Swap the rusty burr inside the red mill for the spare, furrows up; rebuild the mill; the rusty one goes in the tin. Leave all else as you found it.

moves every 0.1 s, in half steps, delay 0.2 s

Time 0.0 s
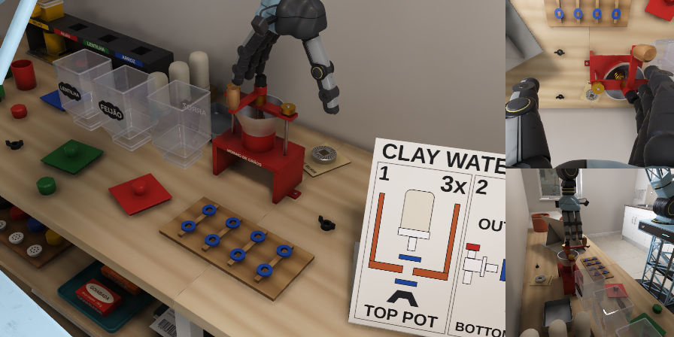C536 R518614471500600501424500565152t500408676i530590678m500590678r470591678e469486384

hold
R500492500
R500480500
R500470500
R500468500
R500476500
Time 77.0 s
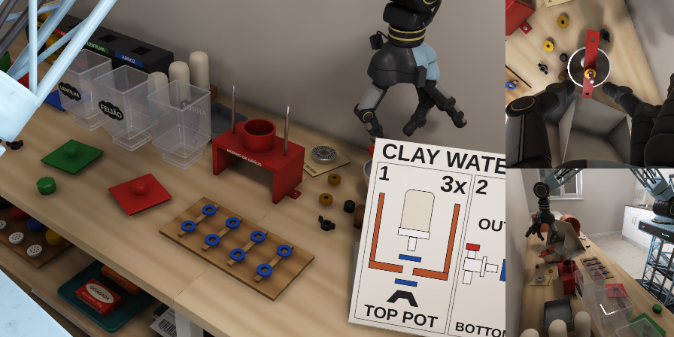C536 R566632469507600503595492531048t500462675i530623659m500533678r470621660e478508408

R370482507498462505500t500488500m500512500
R370494520497460507500t500487500m500512500
R374498535495462506500t500487500i500503497m500512500
R379508553496462505500t500488500m500511500
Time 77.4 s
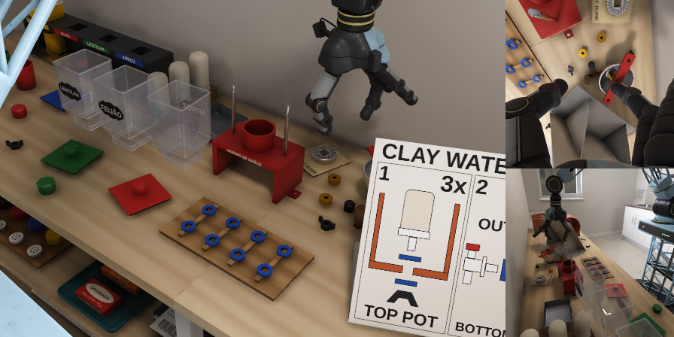C536 R540628470504600503583495555075t500449676i530622659m500547678r470625657e466495402

R386514567496462505500t500493500
R398524575496464505500t500497500
R413534570496470505500
R436540554498480504500
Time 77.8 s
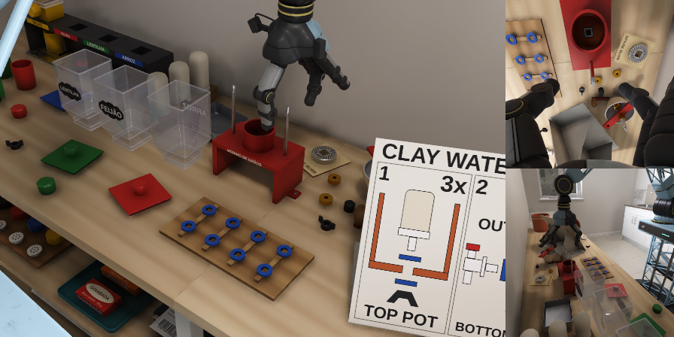C536 R516631482501600501566499575095t500439676i530622659m500558678r470625657e459495406

R464540532
R488524512502498501500
hold
R500498500
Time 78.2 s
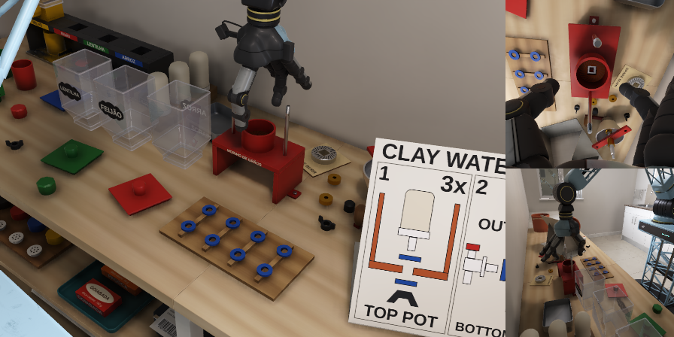C536 R507638490500600499559500581095t500439676i530622659m500558678r470625657e458500412

hold
R500504500t500503500i500502498m500498500
R501522503t500506500m500495500
R502542505
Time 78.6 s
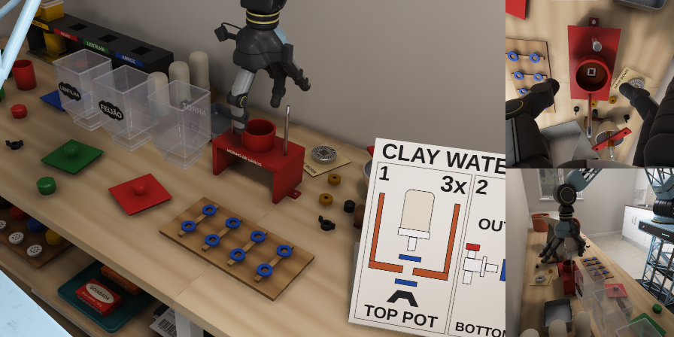C536 R507638490500600500559500581095t500440676i530622659m500558678r470625657e458500412

R501554507i500503497m500495500
R500550504m500495500
R499530502t500503500m500495500
Rt500504500m500495500
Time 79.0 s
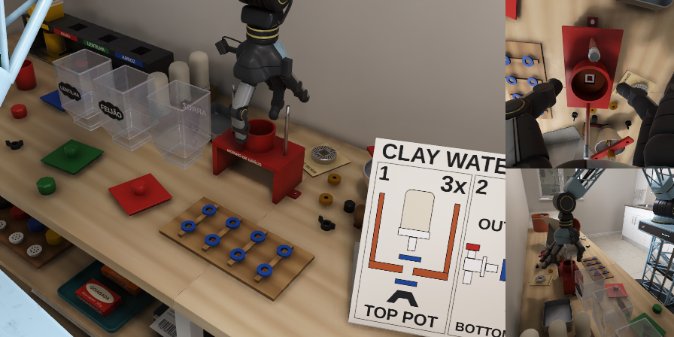C536 R507648492500600500559500581084t500445676i530621660m500552678r470625657e460504416

Rt500505500m500495500
R501498498t500505500m500495500
Rt500505500m500495500
Rt500505500m500495500
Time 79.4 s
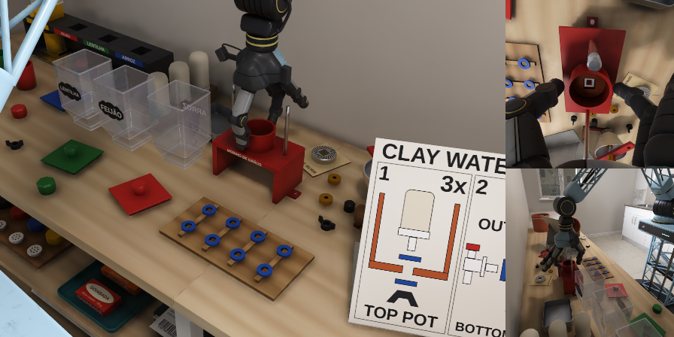C536 R507649492500600500559500581075t500448676i530621660m500547678r470625657e460505417

Rt500505500m500495500
Rt500505500m500499500
Rt500502500m500496500
Rt500507499i500501499m500488498r500497502
Rt500513498i500497502m500479496r500493506
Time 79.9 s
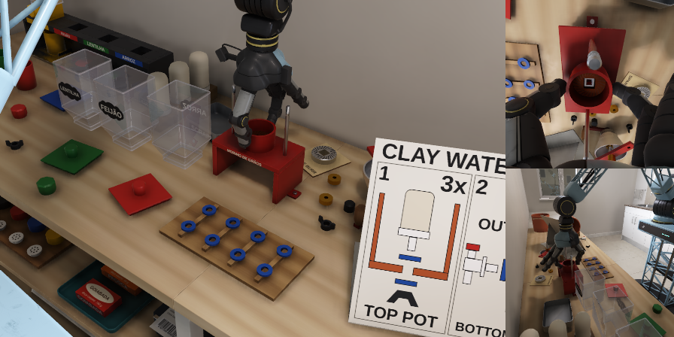C536 R507649492500600500559500581067t500453676i530621660m500544678r470625657e460505417

Rt500515498i500493505m500476495r500492506
R500496500t500516497i500493505m500476494r500492506
R500486500t500516497i500496503r500492506
R500472500i500499501r500492505
R500456500r500492505
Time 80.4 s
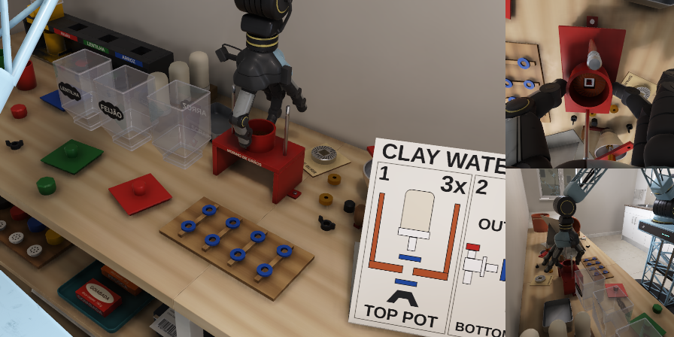C536 R507649492500600500559500581064t500454676i530609670m500542678r470615664e460505416

R500446500i500501499m500476495r500492505
R496434494r500492505
R490424484r500492505
R473428462i500497502r500491504
